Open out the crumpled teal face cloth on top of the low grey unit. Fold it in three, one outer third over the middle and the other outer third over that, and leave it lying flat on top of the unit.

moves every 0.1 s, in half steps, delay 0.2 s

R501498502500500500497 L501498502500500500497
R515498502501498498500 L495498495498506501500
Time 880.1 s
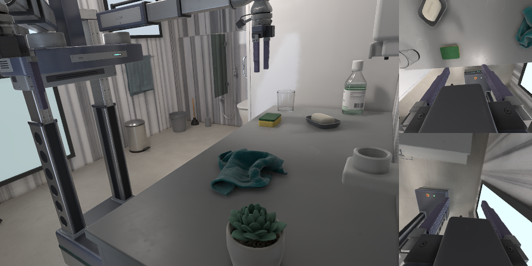C520 R409527376500600500446500416080e400465399 L554527485500600500446500416080e533465499

R537498500505494495492 L487498483495516503492
R566496499508490492500 L482498470489530505500
R589496499510488491491 L477496461485540506493
R601494500511486489500 L471494454483544507500
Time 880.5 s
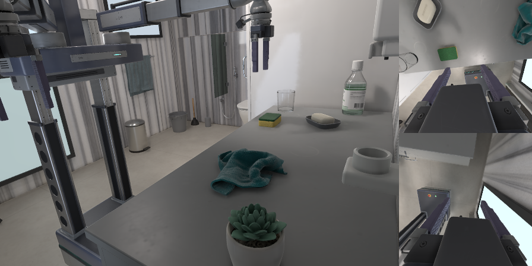C520 R420527376504600504450506413068e405465397 L552527480497600495433494426069e533465498

R606494501511484487495 L469492452481546505495
R606492501510484485500 L469490452479546506500
R604490501510484485495 L471490452480546503495
R604488501512484484500 L471488452480546501500
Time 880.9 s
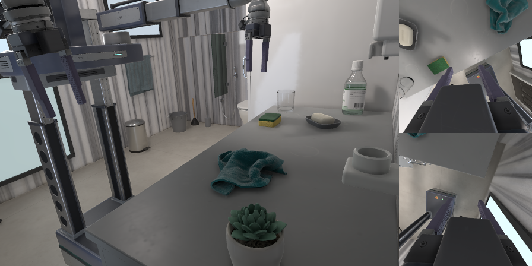C520 R440527376511599512460516410063e420465390 L546526471490598484415484450063e531465495

R603488500510486485495 L469488454477544500495
R605486499510486485500 L469486454477544498500
R606484501510486483496 L469484454475544498495
R603484500508486483500 L471482454474542496500
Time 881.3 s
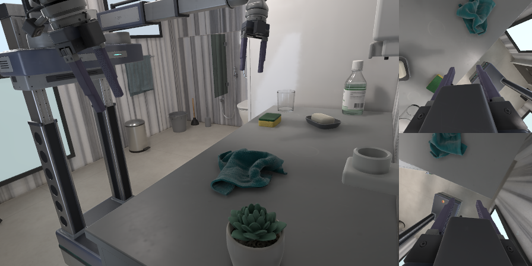C520 R462525375520595522473527408053e436465383 L540524460483595474404479484053e530465492

R602482502508486483495 L471482452474542495496
R604482501510486483500 L469480452474542495500
R601480500508486483495 L469478454473540493495
R601480500508486481500 L471478454473540491500
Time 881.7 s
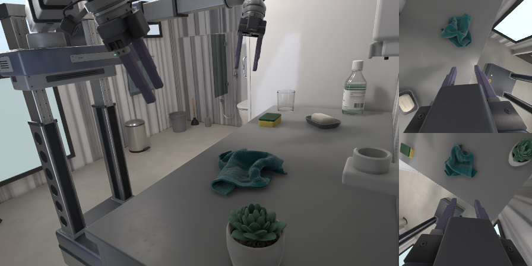C520 R485522375528591531487536408044e452465376 L533521450476590463403482519044e528465488

R601478500508488481497 L471476454473538491497
R589480501506490484500 L473478460475534492500
R571482502505492486500 L477480469480526493500
R542486503504494491500 L487486483486516495500
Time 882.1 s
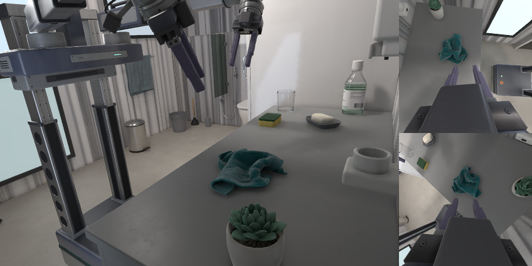C520 R506518375536585539500542409036e468465370 L527517440470583453412495548036e527465485

R517492502 L495492495
hold
L499496502
hold
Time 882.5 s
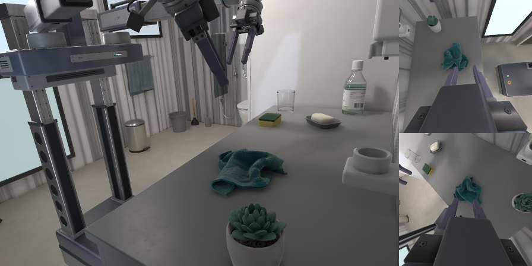C520 R512517375538583541504543410036e472465369 L526516437468581451416500554036e526465484

hold
L499498502
R499502502 L499502502
R499512502e500516500 L499512502e500516500
R499524502e500526500 L499524502e500526500
R499534502e500536500 L499534502e500536500
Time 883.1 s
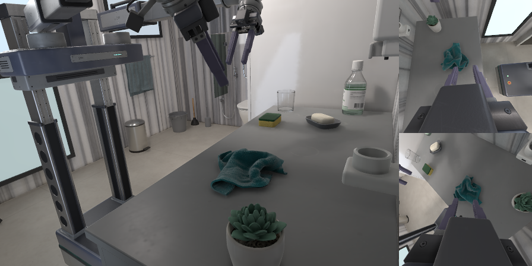C520 R512518375538583541504543410036e472466369 L526517437468581451416500554036e526466484

R499542502e501542502 L499542502e498542499
R499550502e503546503 L499550502e497546497
R499554502e505544505 L498554501e497544495
R499552502e503544505 L500552500e497544495
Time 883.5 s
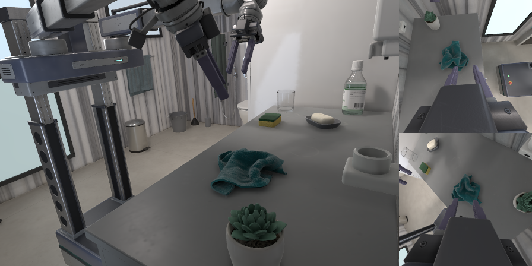C520 R512526375538583541504543410036e472475369 L526525437468581451416499554036e526475484

R498552501e502544501 L501552502496500501500e498544499
R498550501e500544500 L499550502e498544501
R501548502e500544500 L499548502e498544501
R499548502e500544500 L499548502e500544500
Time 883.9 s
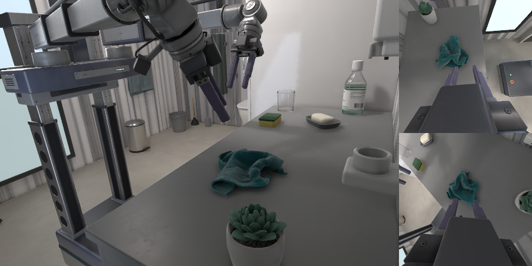C520 R512537375537584540504542409036e473485369 L526535437469582452416500554036e526485483

R499550502e501544502 L499550502e499544498
R499550502e501544502 L499550502e499544498
R498550501e501544502 L499550502e499544498
R498548501e500544500 L499548502e500544500
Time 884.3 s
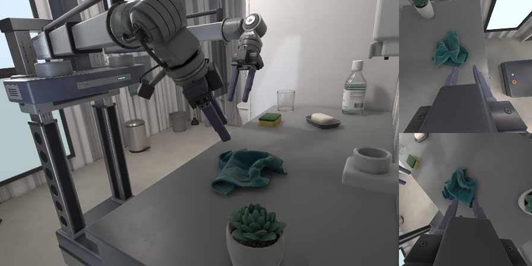C520 R512547375537584540504542409036e473495369 L526545437469582452416500554036e525495483

R499548502e500544500 L499548502e499544498
R499550502e501544502 L501550502e499544498
R501548502e501544502 L501548502e501544498
R501550502e501544502 L499550502e499544498
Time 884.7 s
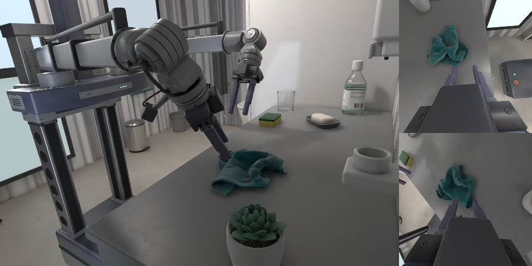C520 R512556375537584540504542409036e473505369 L526555437469582452416500554036e526505483

R499550502e501544502 L499550502e499544498
R498548501e500544500 L498548501e499544498
R498544501e498544499 L498544501e502544501
R498534501e495542495 L499534502e503542505
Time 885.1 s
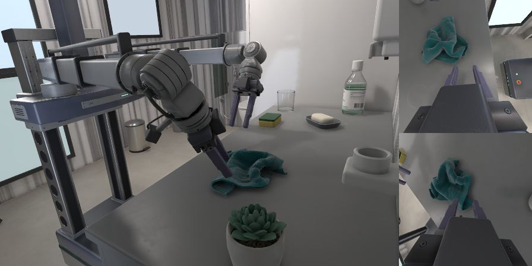C520 R512567375537584540504542409036e473515369 L526565437469582452416500554036e526515483

R499522502e495530497 L501522502e503530503
R499508502e500512500 L499508502e502512499
hold
L499496502
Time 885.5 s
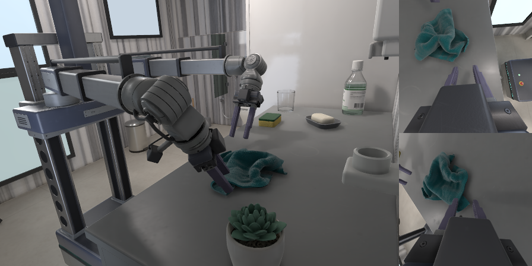C520 R512574375538583541504543410036e472521369 L526572437468581450416500554036e526521484

hold
hold
R499498502498500501500 L498498501500502500500
R498504501492500500500 L491498496500506500500
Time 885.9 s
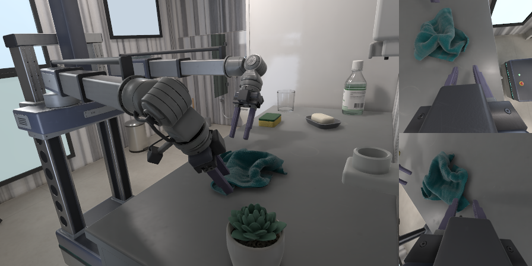C520 R512573375538583541504543410036e472521369 L526572437468581450416500554036e526521484

R498510499484498500500 L481498492500512500500
R495516497476498502500 L472498489500520500500
R495520495470498504500 L465498486499526498500
R495520497466498505500 L462498483499528498500
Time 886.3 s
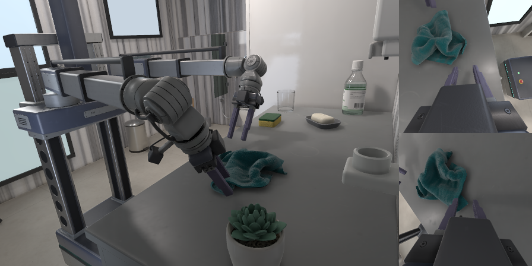C520 R512576374537587533505533406036e472521373 L523572436464581454421500561036e526521481

R498518499469498508500 L464498481500528500500
R496518501474498517500 L470500479502526499500
R497518505479498524500 L476504479503524497500
R498516507483500529500 L480504480503522495500
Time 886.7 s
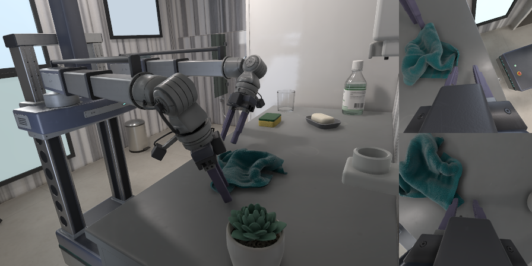C520 R511581374530595513505512401036e475521384 L515573431456582462435500576036e524521472

R498512509485500531500 L482504480503520495500
R496512509491500527500 L486506479501516498500
R498512507493500520500 L493508483502512499500
R503506495501500498500 L509504502501496502500
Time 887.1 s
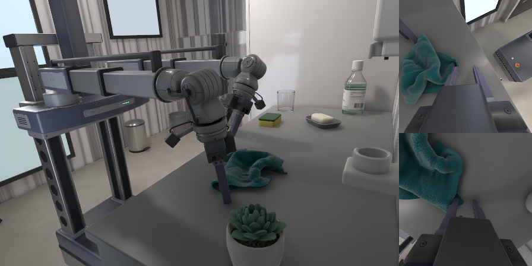C520 R511582375511599503504502400034e486521390 L511573427454584471448501585036e522521463

hold
R503504497495500497500 L509504502
hold
hold
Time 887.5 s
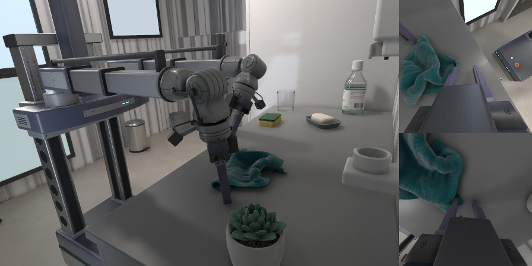C520 R511582374512599504504504400035e486521388 L511572428454583469446501584036e523521464

R503504497 L503504495
R503502497 L503500495
R503500497
L503500497
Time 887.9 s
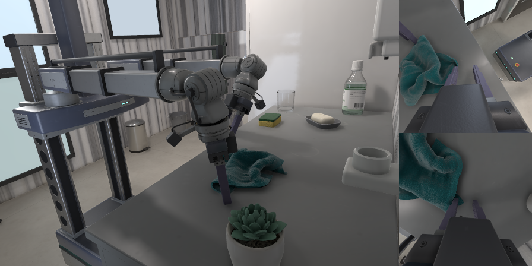C520 R511582374512599504504504400036e486521388 L511572428454583470445501584036e523521464

R504500499496500499497
hold
L502500499
hold
hold
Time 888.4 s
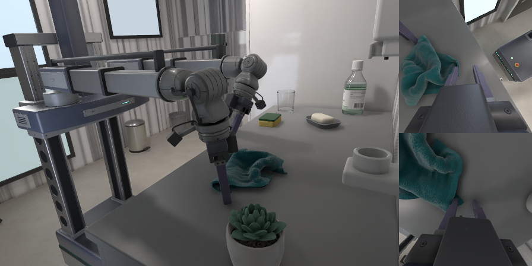C520 R511582375511599504504504400033e486520389 L512572428454583470445500584036e523520464

hold
R504500499498500499494
R503500503498500499485
R503500503
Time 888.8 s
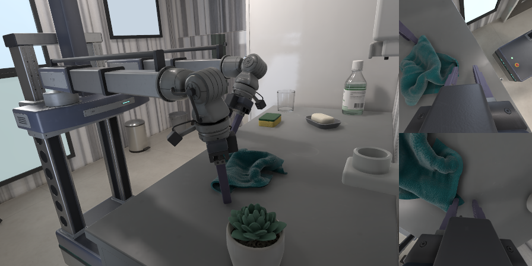C520 R511582375511599505504504400024e486520389 L512572428454583470445500584036e523520464

R502500501496500499490
R503500503
R502500501498502499495
R501500504498502499495
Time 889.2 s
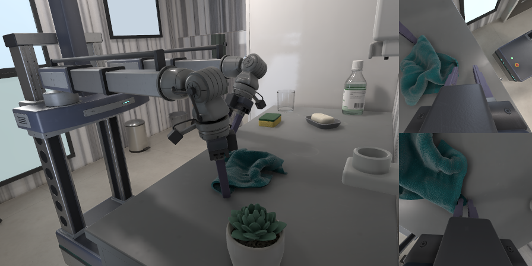C520 R511582377511599504505503400010e486520391 L512572428454583470445500584036e523520464

R501500504
R501500504
R501500504502498499500
R501498502507496494500
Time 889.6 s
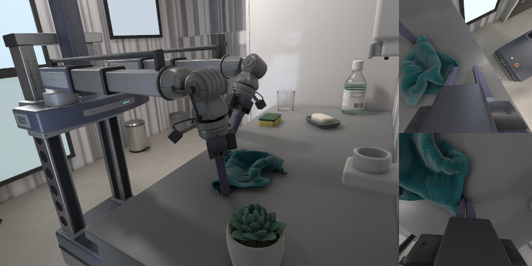C520 R511582378512599502504502400003e485520393 L512572428454583470445500584036e523520464

R499496502513494488500
R494490502520490482500
R492480502527486478500
R490470501528486474500
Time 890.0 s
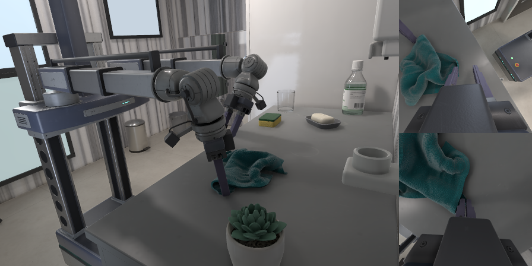C520 R511582378519597512509510401003e481520388 L512573428454583470445500584036e523520464

R488462501526486472500
R486458504525484471500
R487454506523482471500
R482452509518478468500
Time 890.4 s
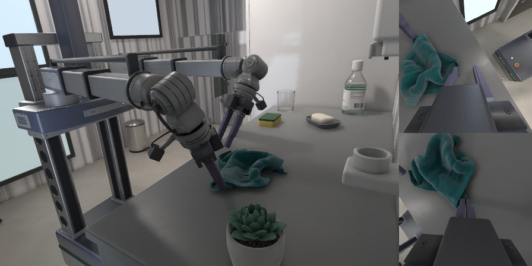C520 R508574378537586536526528407003e470520376 L512573427454583470445500584036e523520464

R475454515512474466500
R472458520503472466500
R469460523499470465500
R469464525495470466500
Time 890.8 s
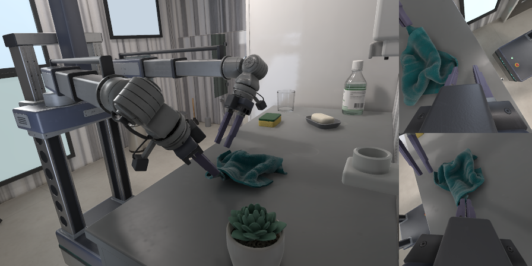C520 R504567380547574549547526415003e459520370 L512573427454583470445500584036e523520464

R467466523493470465500
R469466525491472465500
R469466525491474465500
R474470519492480471500
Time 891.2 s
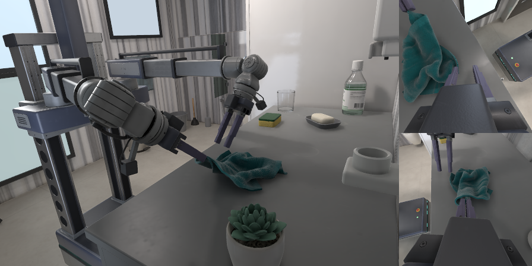C520 R497560385553563556569507428003e449520371 L512573427454583470445500584036e523520464

R481476515494486479500
R488486509497492488500
hold
hold
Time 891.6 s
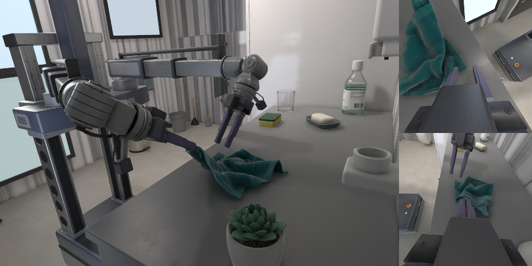C520 R493556388557556560576492436003e444520372 L512573427454583470445500584036e523520464

hold
hold
hold
L494500500504492499500
L489502497506482498500
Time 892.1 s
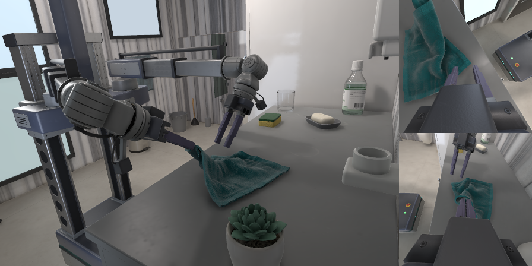C520 R493556388557556560576492436003e444520372 L512573427454583470445500583036e523520464

L484504494508474498500
L480504493510470499500
L478506494512468499500
L480506493512466499500
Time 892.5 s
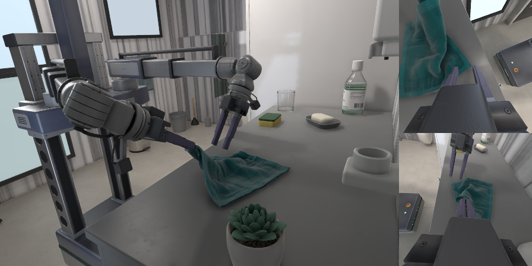C520 R493556388557556560576492436003e444520372 L509574426460586467432496573036e516520464

L480504493510466499500
L480504493510466497500
L482510494513470493500
L487516497517476487500
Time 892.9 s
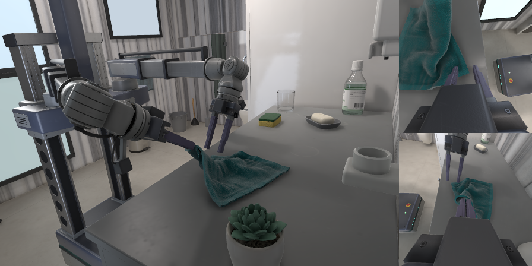C520 R493556388557556560576492436003e444520372 L504576424471589466414491550036e507520465

L491520498525484483500
R501496502 L498520501528492480500
L501518502527496478500
L501512504527498478500
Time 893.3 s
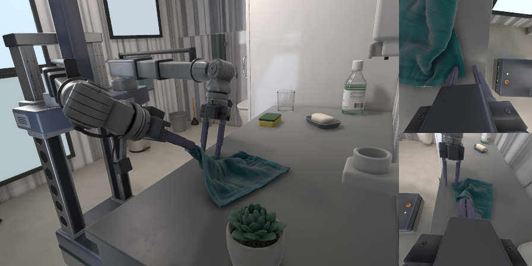C520 R493556388557556560576492436003e444520372 L503581423486597480408495540036e498520457

L501508504522498482500
L501506504519498487500
hold
L501502504504500501500
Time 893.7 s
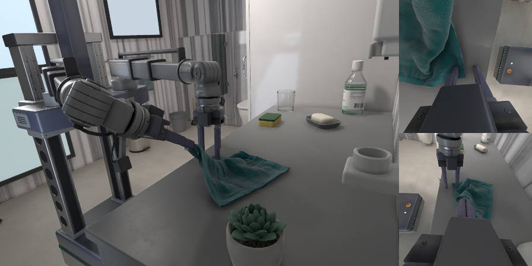C520 R492555388557556560576492436003e444520372 L503582423500600494408502538036e490520448

hold
hold
L505502503502500506491
L509502502502500506482
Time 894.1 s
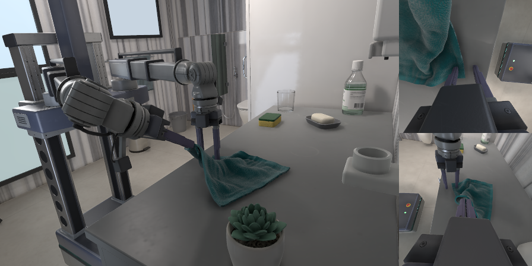C520 R492555388557556560576492436003e444520372 L503582423501600494408503539036e489520448

L510502499
L514502498503498505475
L510502499
L507502502502500506483
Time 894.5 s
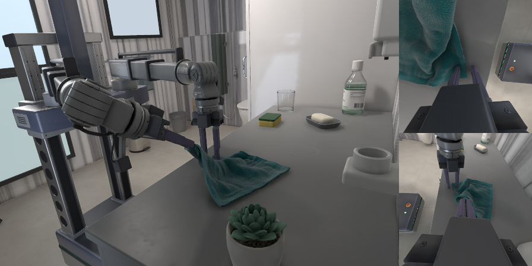C520 R492555388557556560576492436003e444520372 L505582422501600494408503538018e491520447

L505502503
L506502500
hold
R506502498 L509502502
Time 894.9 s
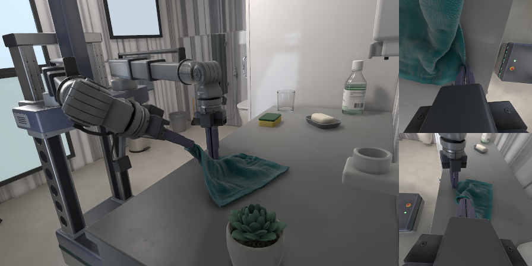C520 R492555389557556560576491436003e444520372 L506582422500600495408502538003e492520446

R517500502497500495500 L520502505492502500500
R531496506495502489500 L537500509482504496500
R546490511492506484500 L558494516473506493500
R557484512490508478500 L571488518466506490500
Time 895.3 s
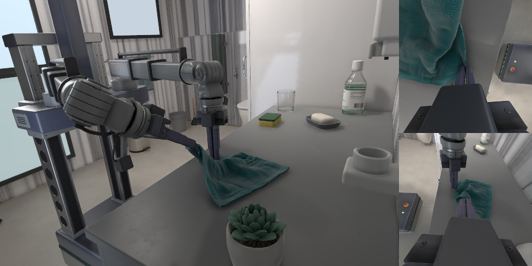C520 R496554389561555558575486435003e445520373 L510582423501599486408507540003e494520450

R558478516488508476500 L573478518464508489500
R556472516487508474500 L569468517462508487500
R556468516487508474500 L567462519463508485500
R556468514488508476500 L565458520463506485500
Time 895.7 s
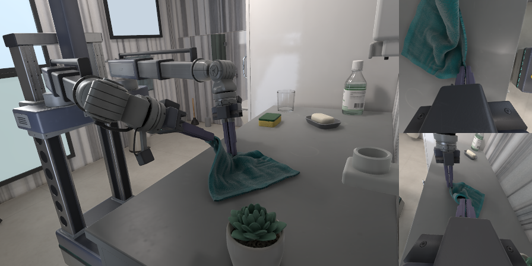C520 R509550392573548549567467433003e448520381 L525578426508592461412525540003e502520467

R554468515488508476500 L565452518463506485500
R556466514488508476500 L565448518462506483500
R556464516489508476500 L567444519464506483500
R556462514489508476500 L567440517464504483500
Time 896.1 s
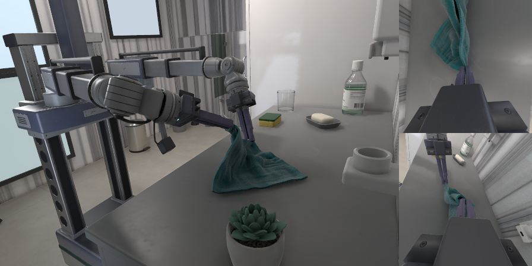C520 R521544395583538541556450434003e453520388 L539568430515577438418545535003e510520484

R556460516488508476500 L565434518462504483500
R554460515488510476500 L563430519464504483500
R554458517488510476500 L565428518464504483500
R554458515488510476500 L565424518464504483500
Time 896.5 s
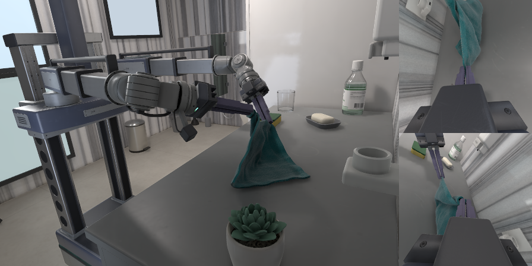C520 R532538398590527534544438435003e459520395 L552557433520558421424560525003e519520497

R554456515488508476500 L565420518464504483500
R554454515488508476500 L565418518464502483500
R556454514489510476500 L567414517464500481500
R556452514489510476500 L565414518464500481500
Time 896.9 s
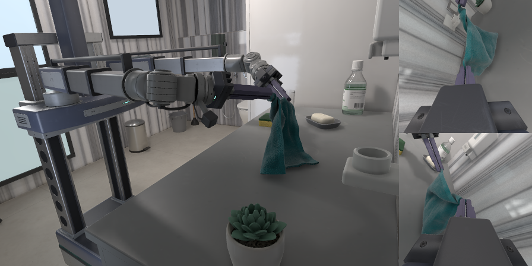C520 R545528401596512525525424440003e466520402 L568539438525530408435575507003e529520507

R554452515488510476500 L562412517464502481500
R551454513488510478500 L562414517466500482500
R543460513491508482500 L551426513471500485500
R529468509494506485500 L536444511479500489500
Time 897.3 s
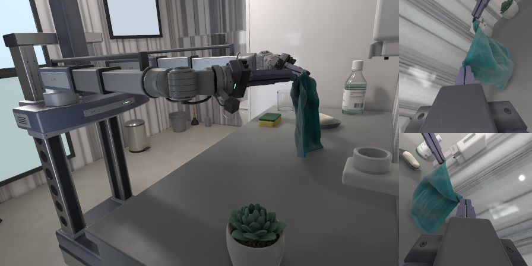C520 R556520403598500519510417445003e475520408 L581524441526506404444582490003e542520512

R516478506 L518464506486500493500
R502488501499500496500
hold
L498496501
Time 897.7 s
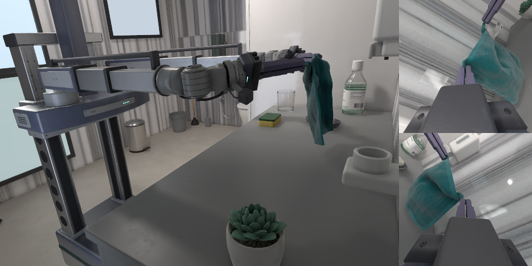C520 R560516404598493517503415447003e479520410 L586517442526495404448584481003e547520513

hold
hold
L497496503
R496496501
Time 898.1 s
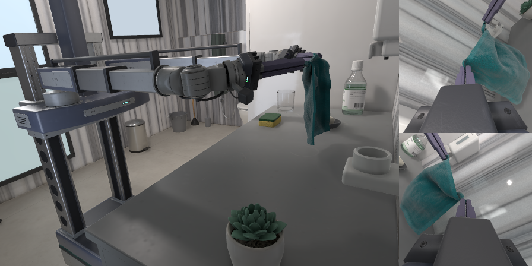C520 R560516404598493517503415447003e479520410 L586517442526495404448584481003e547520513

hold
hold
hold
hold
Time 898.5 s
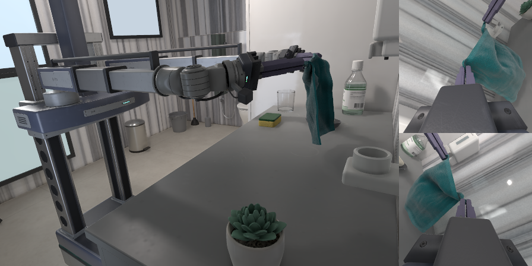C520 R560516404598493517503415447003e479520410 L586517442526495404448584481003e546520513

hold
hold
hold
hold
